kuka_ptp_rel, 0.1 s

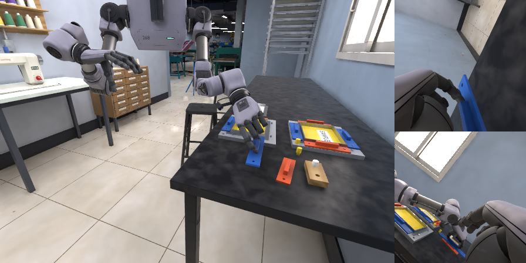R joints 21 10 117 78 -92 -40, 487 -92 1034, 11 55 -83, 17 81 56, 96, tips 15 -12 123, 26 105 124, 5 106 125, -16 106 122, -40 102 103. L joints 29 -2 72 -17 -50 -30, 689 316 879, 29 53 -80, -92 39 -7, 42, tips 14 -8 124, 24 -85 125, 5 -44 64, -12 -42 57, -27 -39 52. Torso joints 450. Base. Camera 1167 78 1132, -91 11 -40, 11 99 2

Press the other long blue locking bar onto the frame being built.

R: PTP_REL {A1 -0.05, A2 -0.03, A3 0.06, A4 -0.02, A5 0.00, A6 0.02}
L: PTP_REL {A1 -0.86, A2 0.45, A3 1.57, A4 0.71, A5 -0.64, A6 -0.47}
L: GRIP(27.5)
